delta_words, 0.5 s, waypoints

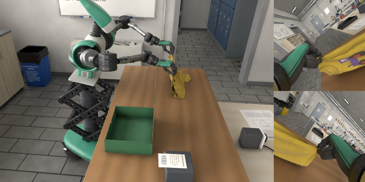R 238 628 1338, 48 88 -4, 87 -48 -8, 0, tips 14 47 121, 20 57 126, 4 55 124, -12 50 122, -28 53 109. L 277 621 1711, 49 87 -4, -87 49 8, 0, tips 15 -46 122, 23 -59 126, 3 -55 125, -13 -50 122, -27 -51 109. Base. Camera 1597, 0 49 87, 100 -1 0

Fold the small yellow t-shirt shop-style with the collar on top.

R left 48 down 40 away 5 tipaway 1 tipleft 6t506531480i499476488m501490495r500500500l500500500 L left 48 down 41 away 5 tipleft 6t506465478i496528487m502510495r500500500l500500500 B500500500
